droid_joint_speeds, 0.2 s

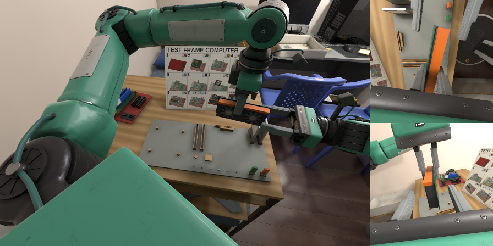R joints 106 24 -126 99 39 52 51, 505 83 250, -36 93 0, 93 36 -1, 67. L joints 103 42 -84 117 106 -99 8, 479 156 266, -1 1 -100, -93 -36 0, 20. Torso joints 601. Base. Head 40 47. Camera 117 52 572, 52 44 -73, 64 -77 0

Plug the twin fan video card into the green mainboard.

[0.02, 0.14, -0.06, -0.04, -0.11, 0.16, 0.05, 0.03, 0.00, 0.00, 0.00, 0.00, 0.00, 0.00, 0.00, 1.00, 0.000, 0.000, 0.000, 0.00, 0.00, 0.00]
